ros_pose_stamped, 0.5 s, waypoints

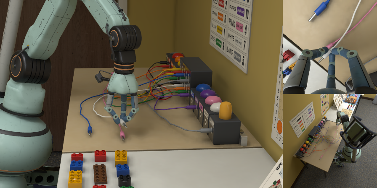R 155 -469 796, -3 2 -100, 100 5 -3, 7, tips 0 -13 146, 9 8 144, -3 9 142. Base. Camera -372 -1710 1292, 41 86 -29, 90 -43 1
pose: {position: {x: 0.1547, y: -0.4694, z: 0.7957}, orientation: {x: -0.688, y: -0.726, z: 0.004, w: 0.017}}
gripper: {position: 0.0075}
thumb: {thumb_x: 0.0000, thumb_y: -0.0131, thumb_z: 0.1456}
index: {index_x: 0.0092, index_y: 0.0084, index_z: 0.1435}
middle: {middle_x: -0.0029, middle_y: 0.0092, middle_z: 0.1415}
base: {forward: 0.0000, left: 0.0000, turn_left: 0.000}

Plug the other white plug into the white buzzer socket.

pose: {position: {x: 0.2041, y: -0.4810, z: 0.8159}, orientation: {x: -0.543, y: -0.840, z: 0.003, w: 0.014}}
gripper: {position: 0.0049}
thumb: {thumb_x: 0.0000, thumb_y: 0.0081, thumb_z: 0.1335}
index: {index_x: -0.0106, index_y: -0.0065, index_z: 0.1287}
middle: {middle_x: 0.0104, middle_y: -0.0055, middle_z: 0.1293}
base: {forward: 0.0001, left: -0.0001, turn_left: 0.000}
